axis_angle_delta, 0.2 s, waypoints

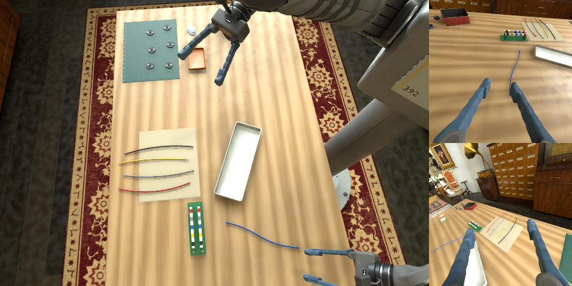R 343 -528 1068, 92 -3 -39, -6 -100 -7, 124. L 557 26 893, 35 -63 -69, -88 -48 0, 48. Camera 691 -215 1703, -29 -21 -93, -62 79 1

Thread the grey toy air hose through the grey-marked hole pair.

right position: 0.0 0.0 0.0
left position: 0.8 2.1 1.5; rotation: -0.44 -0.22 0.87 2.6
